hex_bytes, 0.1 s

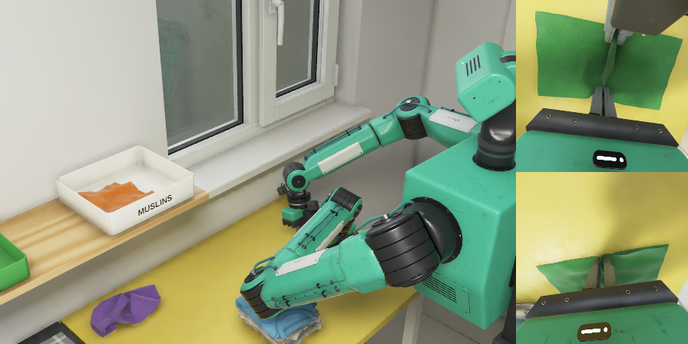R 136 1111 1548, 14 98 -16, 74 1 67, 8. L 199 1112 1471, -15 98 16, 75 1 66, 2. Base. Camera 1907, 0 49 87, 100 0 0

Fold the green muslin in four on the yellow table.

7F88017D0800800800F5980C8007CB800800800F5F800800800
